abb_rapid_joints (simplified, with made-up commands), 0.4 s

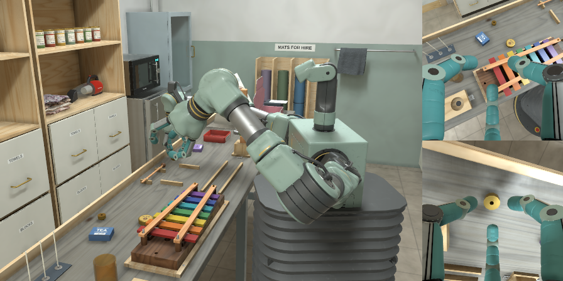R joints 101 56 -99 48 -124 115 -101, 537 -576 50, 0 0 -100, -59 -81 0, 45, tips 0 -31 147, 27 16 146, -26 15 147. L joints 121 62 -76 102 -95 93 -83, 491 248 351, 52 -52 -67, -38 -85 37, 46, tips 0 31 146, 27 -15 146, -26 -16 146. Torso joints 253. Base. Camera 404 1228 665, -2 -95 -30, -100 2 -1
T_ROB_R: MoveAbsJ [101.0,56.4,-99.3,48.0,-123.6,115.1,-101.1], v10, fine, tool0;
T_ROB_R: g_MoveTo 45.3;
T_ROB_R: Set_thumb [0.0,-31.0,146.6];
T_ROB_R: Set_index [26.6,15.5,146.4];
T_ROB_R: Set_middle [-26.1,15.1,146.5];
T_ROB_L: MoveAbsJ [121.5,62.0,-76.2,102.2,-94.9,93.1,-82.9], v10, fine, tool0;
T_ROB_L: g_MoveTo 45.6;
T_ROB_L: Set_thumb [0.0,31.1,146.3];
T_ROB_L: Set_index [26.7,-15.5,146.5];
T_ROB_L: Set_middle [-26.3,-15.5,146.4];
Set_torso [252.7];
Set_base [0.0,0.0,0.0];

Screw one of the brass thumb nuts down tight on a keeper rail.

T_ROB_R: MoveAbsJ [97.0,57.6,-97.2,50.5,-122.1,110.9,-97.4], v80, fine, tool0;
T_ROB_R: g_MoveTo 45.8;
T_ROB_R: Set_thumb [0.0,-31.6,146.3];
T_ROB_R: Set_index [25.9,15.9,146.3];
T_ROB_R: Set_middle [-26.0,15.5,146.6];
T_ROB_L: Set_thumb [0.0,31.3,146.4];
T_ROB_L: Set_index [26.4,-15.7,146.1];
T_ROB_L: Set_middle [-26.5,-15.8,146.5];
Set_base [0.0,0.1,0.0];
